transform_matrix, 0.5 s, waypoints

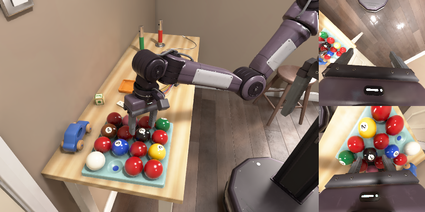R 622 -340 875, 15 1 -99, 99 4 15, 61. L 511 24 1125, 0 0 -100, 0 100 0, 110. Camera 827 49 1344, -43 -62 -66, -83 56 1
right matrix: -0.037 0.988 0.151 0.622 0.999 0.036 0.007 -0.340 0.002 0.151 -0.989 0.875; gripper: 0.061
left matrix: -1.000 0.001 -0.002 0.511 0.001 1.000 0.002 0.024 0.002 0.002 -1.000 1.125; gripper: 0.110

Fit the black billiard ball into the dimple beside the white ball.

right matrix: -0.030 0.987 0.157 0.622 1.000 0.030 0.004 -0.340 0.000 0.157 -0.988 0.838
left matrix: -1.000 0.001 -0.001 0.511 0.001 1.000 0.001 0.024 0.001 0.001 -1.000 1.125
